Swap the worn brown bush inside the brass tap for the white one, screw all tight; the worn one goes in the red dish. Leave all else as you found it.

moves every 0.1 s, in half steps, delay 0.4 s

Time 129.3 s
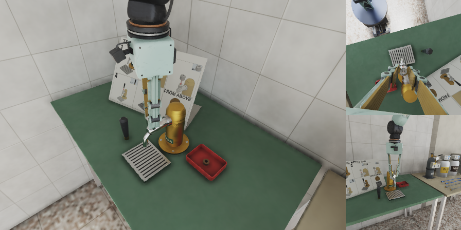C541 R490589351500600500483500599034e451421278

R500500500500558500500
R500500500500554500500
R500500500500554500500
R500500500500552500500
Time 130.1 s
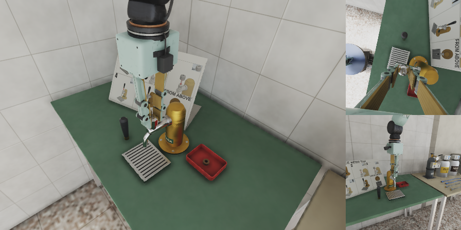C541 R490590351500600500573500568034e451422278

R500500500500556500500
R500500500500554500500
R500500500500550500500
R501500498500534500500
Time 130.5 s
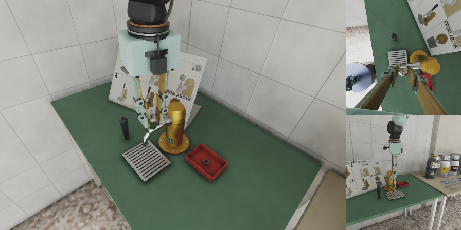C541 R490590351500600500593500537035e451422278

R500500500
hold
hold
R500500500500502500513
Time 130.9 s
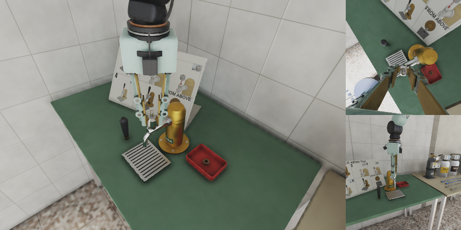C541 R490590351500600500600500502035e451422278

hold
hold
R500496500498502499515
R500480500
R500462500500500500500
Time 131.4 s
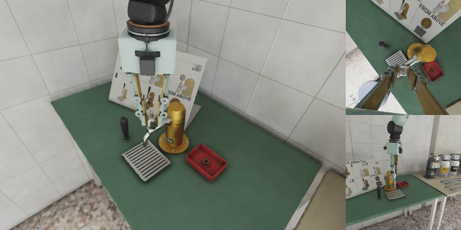C541 R490590351500600500600500500035e451422278

R500440500
R500432500500496500500
R500438500500478500500
R496454502499454502500
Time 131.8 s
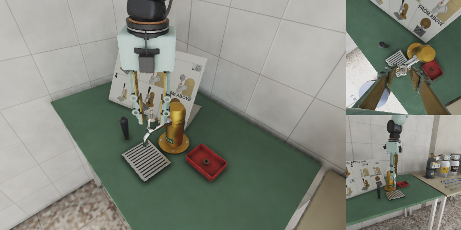C541 R490586351500600500600500500050e450420276

R476478517499434502500
R454494533497426500500
R448504539498422499500
R454510536500420500500
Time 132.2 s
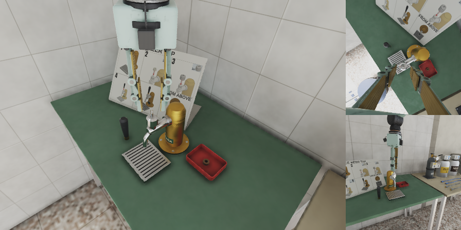C541 R490573351500600501599500516050e447414271

R460516528500420500500
R462520529499422502500
R463524528500422503500
R466526527502420501500
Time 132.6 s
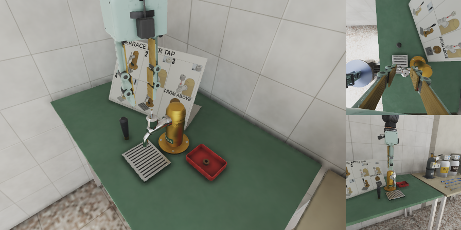C541 R481573358501600500576500565050e442415275

R465528524502420501500
R465530524502422501500
R469536522502422501500
R474538519502422501500
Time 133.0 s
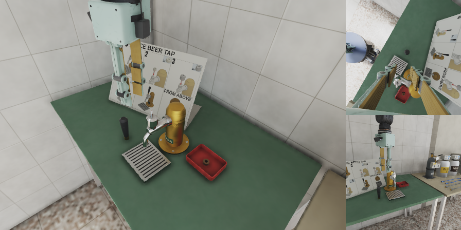C541 R474578364500600499528501596050e439419280

R476540517502420501500
R478544516502420501500
R482548512500420500500
R487548508500422500500
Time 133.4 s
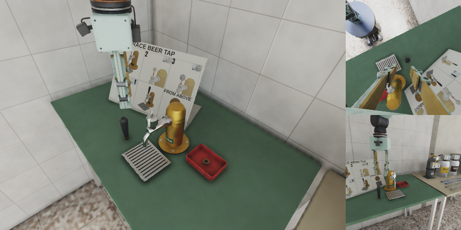C541 R467585369500600499472501596050e436423286

R491548506502422501500
R495542504502426501500
R499534502502450501500
R499524502502478501500
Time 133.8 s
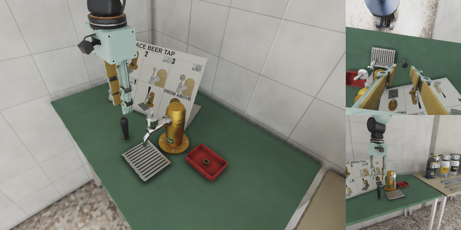C541 R463595371501600499424501565050e436428291

hold
hold
hold
hold
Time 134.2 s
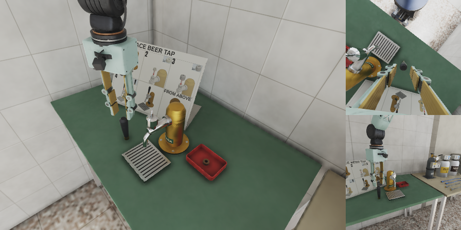C541 R463602372500600499405500532050e437433295

R501522498
R500542497501500498500
R500558497
R500552497
R501540498
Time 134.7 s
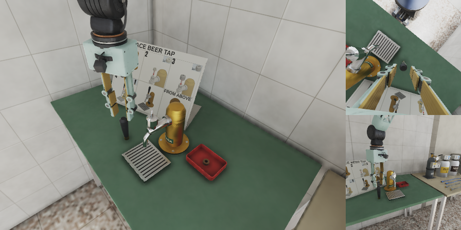C541 R463602372500600500405500532050e437433295

R500526500500500500468
R500512500
hold
hold
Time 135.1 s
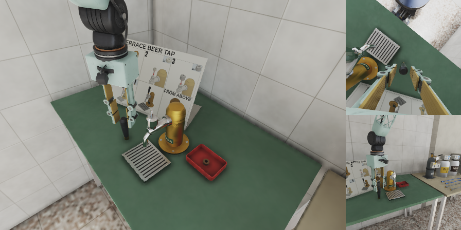C541 R463613371500600500405500532050e438439299

hold
hold
hold
R500480500500490500500
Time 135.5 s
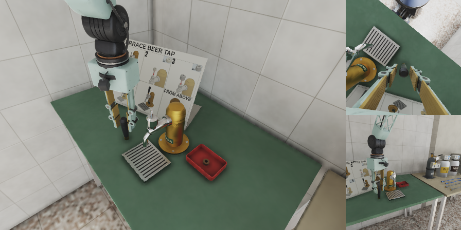C541 R463615371500600500405500532033e438440300

R500456500500478500500
R502432497500452500500
R506426495499430502500
R510422493497420500500
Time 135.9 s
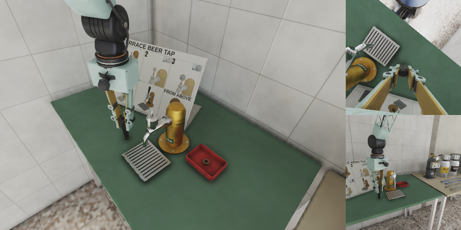C541 R463615371500600500405500532027e438439299

R514422490497420500500
R518426488497420500500
R523428485499420502500
R524430483499420502500
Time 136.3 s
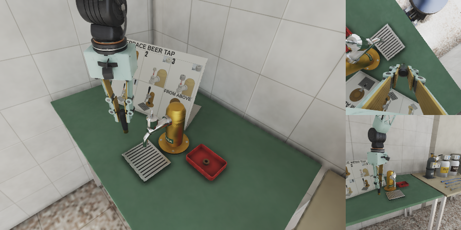C541 R463601371500600501400500493027e437430292

R526428481498420499500
R530430479498418499500
R534432477498418499500
R535438476497420500500
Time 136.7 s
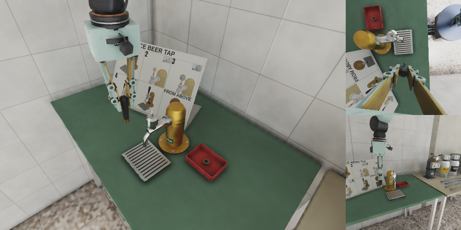C541 R467586368500600501420500440027e437421284

R535438476497422500500
R539442474498424499500
R540444472498424499500
R541450470498424499500
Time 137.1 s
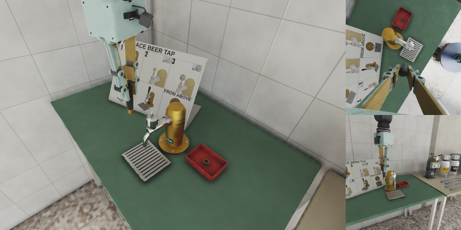C541 R474572363500600501467501405027e438414275

R545458468498424499500
R546470467497424500500
R536496474497428500500
R523520485498436499500
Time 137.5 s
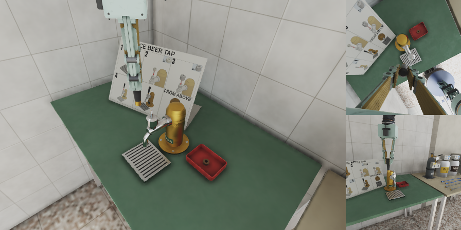C541 R481560358500600501522501403027e440409268

R509528494500460497500
R502522497
R500510500500498500500
R500504500500500500500
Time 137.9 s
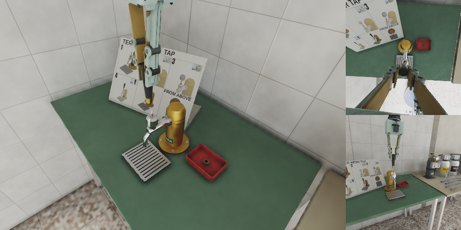C541 R490556352499600500569501427027e444408264

hold
hold
hold
R499502502
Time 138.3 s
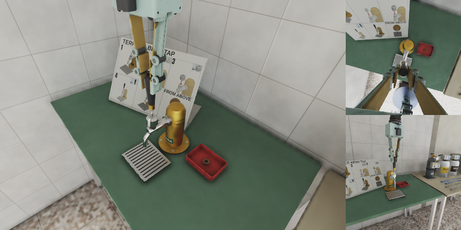C541 R490560351500600500577500436027e444409265

R499504502
R502506501
R501508498
R500510500
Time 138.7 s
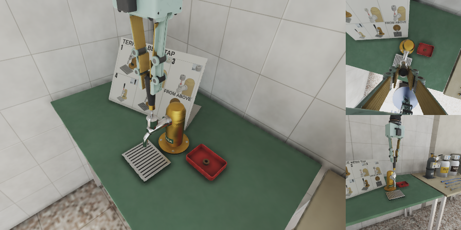C541 R490560351500600500577500436027e444409265

R500510500
R500510500
R500508500
R500510500
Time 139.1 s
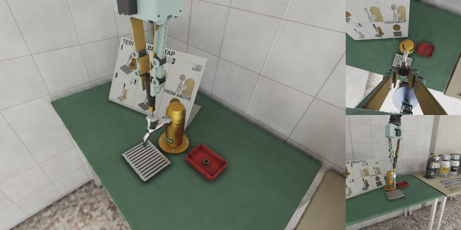C541 R490562351500600500577500436027e445409266

R500508500
R500500500
hold
hold
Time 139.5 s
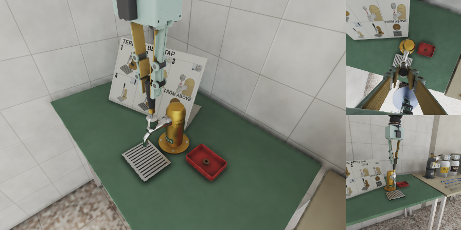C541 R490563351500600500577500436027e445410267

hold
hold
hold
R499500502500534500500
R499500502500566500500
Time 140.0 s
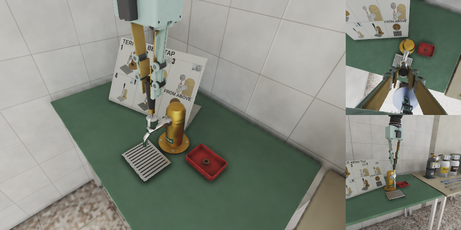C541 R490563351500600500577500436027e445410267

R499500502500582500500
R499500502500584500500
R499500502500584500500
R499500502500584500500
R500500500500582500500
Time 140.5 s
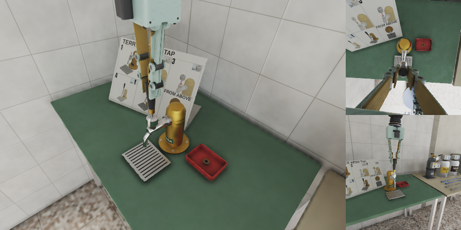C541 R490563351500600500548500412027e445410267

R500500500500582500500
R500500500500584500500
R499500502500584500500
R499500502500582500500
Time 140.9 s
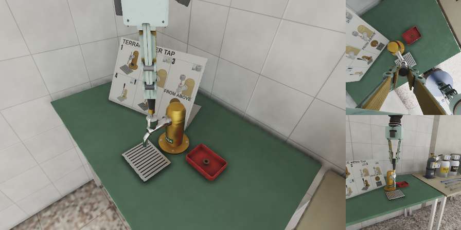C541 R490563351500600500490500401027e445410267

R500500500500582500500
R500500500500584500500
R500500500500584500500
R500500500500582500500
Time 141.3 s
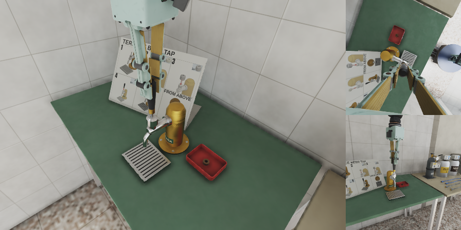C541 R490563351500600500435500424027e445410267

R500500500500582500500
R500500500500584500500
R498500499500582500500
R498500499500582500500
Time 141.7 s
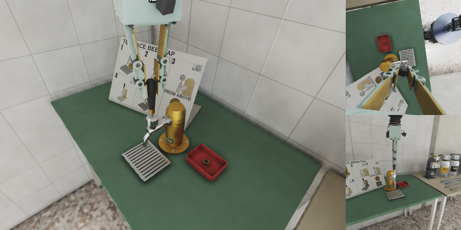C541 R490563351500600500403500474027e445410267

R497500500500582500500
R499500502500584500500
R500500500500584500500
R498500499500582500500
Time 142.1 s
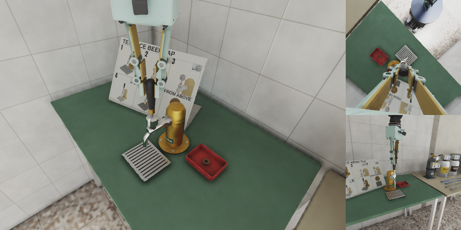C541 R490563351500600500406500533027e445410267

R497500500500582500500
R497500500500584500500
R497500500500584500500
R497500500500582500500
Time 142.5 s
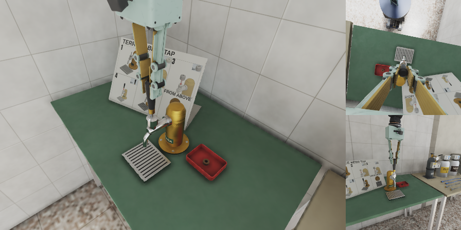C541 R490563351500600500441500581027e445410267

R497500500500582500500
R497500500500584500500
R497500500500584500500
R497500500500582500500
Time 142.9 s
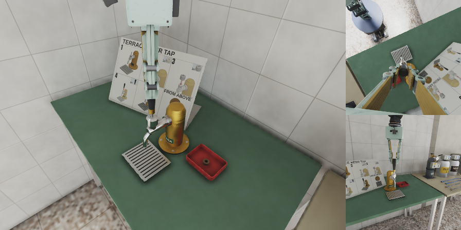C541 R490563351500600500498500600027e445410267

R499500502500582500500
R499500502500584500500
R499500502500584500500
R499500502500582500500
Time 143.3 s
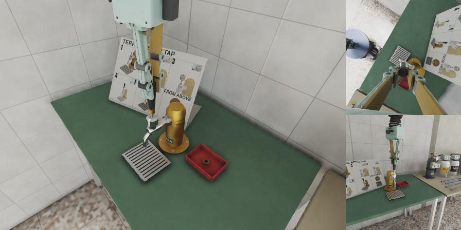C541 R490563351500600500555500584027e445410267

R499500502500582500500
R499500502500584500500
R499500502500584500500
R499500502500578500510
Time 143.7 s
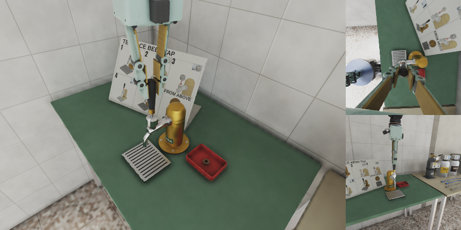C541 R490564351500600500592500538027e445410267

R499500502500550500500
R499500502500512500500
R499500502500466500500
R500502500500432500500
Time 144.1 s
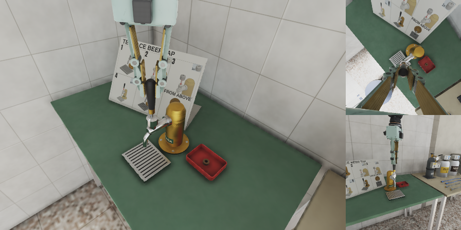C541 R490564351500600500598500480027e445410267

R500500500500416500500
R500500500500416500500
R500500500500416500500
R500500500500416500500
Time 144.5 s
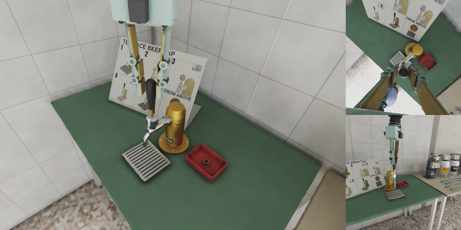C541 R490564352500600500600500495037e445410267

R500500500500416500500
R500500500500418500500
R500500500500418500500
R501500498500418500500
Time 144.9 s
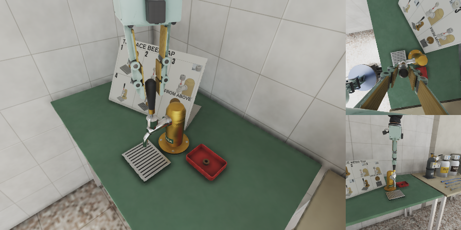C541 R490564352500600500585500553037e445410267

R501500498500416500500
R500500500500416500500
R500500500500418500500
R500500500500418500500
